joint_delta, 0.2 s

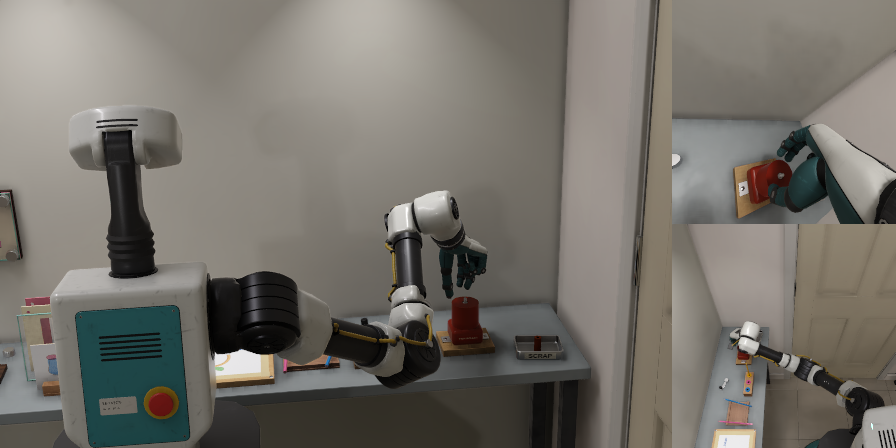R joints 45 43 84 20 -91 30, 557 -566 131, 0 2 -100, 75 -66 -1, 40, tips 15 19 124, 24 73 126, 7 74 125, -10 40 66, -21 39 59. Torso joints 224. Base. Camera -1294 -213 992, 93 -6 -36, -8 -100 -4

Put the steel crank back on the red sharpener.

R534419507423467489495t500502500i500497500m500496500r500500500l500500500
